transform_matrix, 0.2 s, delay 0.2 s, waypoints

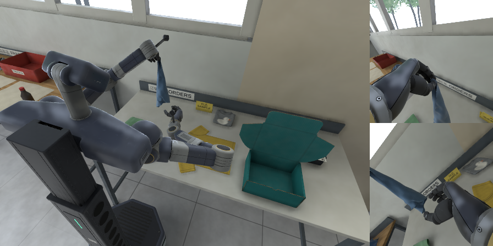R 519 -121 213, 53 83 -17, 84 -54 0, 40, tips 15 19 124, 21 74 125, 4 74 125, -13 75 122, -27 76 109. L 641 -4 469, 58 -13 -80, -56 -78 -28, 0, tips 15 -41 122, 21 -55 124, 4 -55 125, -12 -51 122, -27 -54 110. Base. Camera -334 -491 923, 72 22 -66, 33 -94 4
right matrix: 0.093 0.844 0.528 0.519 0.142 -0.536 0.832 -0.121 0.985 -0.003 -0.170 0.213; gripper: 0.040; thumb: 0.015 0.019 0.124; index: 0.021 0.074 0.125; middle: 0.004 0.074 0.125; ring: -0.013 0.075 0.122; little: -0.027 0.076 0.109
left matrix: 0.585 -0.564 0.583 0.641 -0.617 -0.776 -0.131 -0.004 0.527 -0.282 -0.802 0.469; gripper: 0.000; thumb: 0.015 -0.041 0.122; index: 0.021 -0.055 0.124; middle: 0.004 -0.055 0.125; ring: -0.012 -0.051 0.122; little: -0.027 -0.054 0.110
base: 0.000 0.000 0.000

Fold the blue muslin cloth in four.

right matrix: 0.084 0.878 0.472 0.523 0.155 -0.479 0.864 -0.124 0.984 0.001 -0.177 0.215; gripper: 0.039; thumb: 0.015 0.020 0.124; little: -0.028 0.077 0.109
left matrix: 0.458 -0.708 0.538 0.629 -0.746 -0.635 -0.201 0.006 0.484 -0.309 -0.819 0.469; thumb: 0.015 -0.044 0.122; index: 0.021 -0.053 0.124; middle: 0.004 -0.054 0.124
base: 0.000 -0.001 -0.001
